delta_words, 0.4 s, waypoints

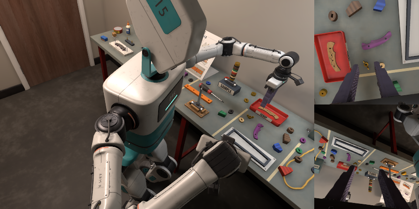R 243 568 398, 35 71 62, -87 0 49, 56. L 598 731 793, 1 100 0, -77 1 -64, 36. Base. Camera 889, 3 70 72, 100 -5 0

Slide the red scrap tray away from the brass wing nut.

R right 0 L left 16 up 14 near 10 tipleft 1 B500500500
